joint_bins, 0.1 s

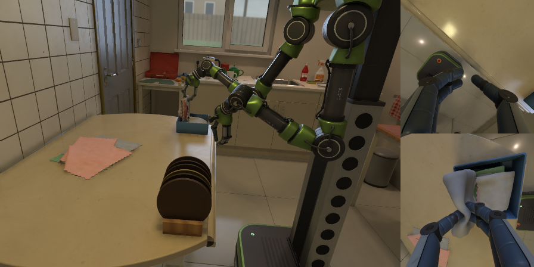R joints 32 21 96 24 -71 152, 612 -484 975, 20 -1 -98, -98 3 -20, 0, tips 0 -11 145, 12 5 147, -12 5 147. L joints -15 -11 128 27 -77 147, 421 64 934, 8 -11 -99, 61 -78 13, 14, tips 0 16 145, 12 -15 147, -12 -15 147. Torso joints 656. Base. Camera 471 1049 1342, 3 -93 -36, -100 -6 6

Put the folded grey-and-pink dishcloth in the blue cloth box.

128 127 127 128 131 128 0 128 128 128 128 128 128 128 128 128 128 128 128 128 128 128 29 128 128 128 128 128 128 128 128 128 128 128 128 128
